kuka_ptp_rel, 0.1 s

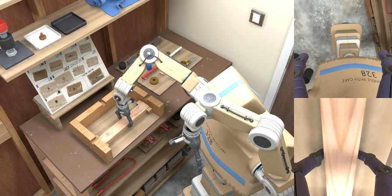R joints -44 129 16 99 -50 21 16, 364 -485 42, 0 0 -100, -37 93 0, 51, tips 0 -38 145, 0 30 146. L joints 170 -11 -124 76 -66 86 -100, 281 44 395, 0 0 -100, 0 -100 0, 126, tips 0 75 146, 0 -74 147. Torso joints 487. Base. Camera 674 590 1446, -26 -62 -74, -90 43 -4

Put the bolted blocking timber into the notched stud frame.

R: PTP_REL {A1 -0.04, A2 0.02, A3 0.00, A4 -0.07, A5 0.03, A6 0.04, A7 -0.02}
R: GRIP(30.1)
R: SET_thumb({thumb_x 0.0, thumb_y -20.0, thumb_z 4.0})
R: SET_index({index_x 0.0, index_y 26.0, index_z 9.0})
L: PTP_REL {A1 -0.02, A2 -0.06, A3 -0.06, A4 -0.06, A5 0.04, A6 0.04, A7 0.00}
